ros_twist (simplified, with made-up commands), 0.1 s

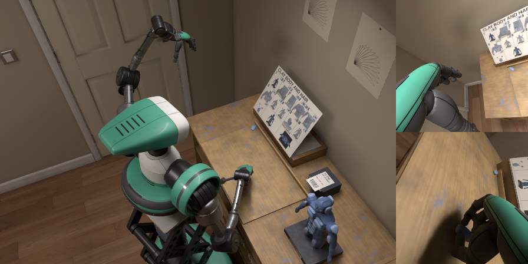R 423 -89 21, 20 -16 -97, 63 78 0, 7, tips 18 31 107, 18 62 108, 7 44 63, -10 41 57, -22 41 52. L 432 306 629, 0 0 -100, -100 0 0, 96, tips 15 12 123, 21 -106 124, 4 -106 125, -13 -107 122, -28 -104 102. Base. Camera -402 -818 1633, 41 54 -74, 73 -67 -9

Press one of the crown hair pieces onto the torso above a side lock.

right_twist: {linear: {x: -0.011, y: -0.100, z: 0.112}, angular: {x: 0.04, y: 0.08, z: 0.09}}
right_gripper: {position: 0.003}
right_thumb: {thumb_x: 0.000, thumb_y: 0.000, thumb_z: 0.000}
right_index: {index_x: 0.000, index_y: 0.000, index_z: 0.000}
right_middle: {middle_x: 0.000, middle_y: 0.000, middle_z: 0.018}
right_ring: {ring_x: 0.000, ring_y: 0.000, ring_z: 0.000}
right_little: {little_x: 0.000, little_y: 0.000, little_z: 0.000}
left_twist: {linear: {x: 0.000, y: 0.000, z: 0.000}, angular: {x: 0.00, y: 0.00, z: 0.00}}
left_gripper: {position: 0.096}
left_thumb: {thumb_x: 0.000, thumb_y: 0.000, thumb_z: 0.000}
left_index: {index_x: 0.000, index_y: 0.000, index_z: 0.000}
left_middle: {middle_x: 0.000, middle_y: 0.000, middle_z: 0.000}
left_ring: {ring_x: 0.000, ring_y: 0.000, ring_z: 0.000}
left_little: {little_x: 0.000, little_y: 0.000, little_z: 0.000}
cmd_vel: {linear: {x: 0.000, y: 0.000}, angular: {z: 0.00}}
